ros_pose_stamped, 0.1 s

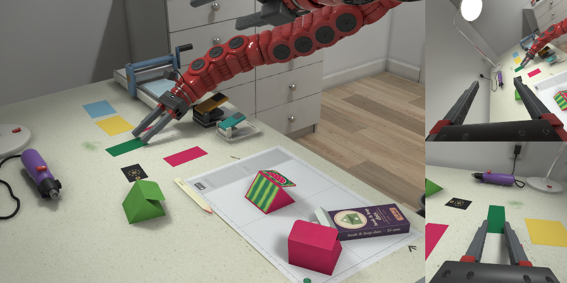R 729 -488 19, 88 6 -47, 7 -100 0, 35. L 766 -25 436, 23 -90 -37, -84 0 -54, 80. Camera 1177 622 637, -45 -75 -48, -85 53 -4
right_pose: {position: {x: 0.7294, y: -0.4883, z: 0.0193}, orientation: {x: -0.858, y: -0.030, z: -0.512, w: 0.018}}
right_gripper: {position: 0.0347}
left_pose: {position: {x: 0.7657, y: -0.0247, z: 0.4361}, orientation: {x: 0.469, y: -0.680, z: 0.529, w: 0.193}}
left_gripper: {position: 0.0800}

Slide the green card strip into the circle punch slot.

right_pose: {position: {x: 0.7292, y: -0.4883, z: 0.0194}, orientation: {x: -0.858, y: -0.030, z: -0.512, w: 0.019}}
right_gripper: {position: 0.0555}
left_pose: {position: {x: 0.7658, y: -0.0246, z: 0.4359}, orientation: {x: 0.469, y: -0.680, z: 0.529, w: 0.193}}
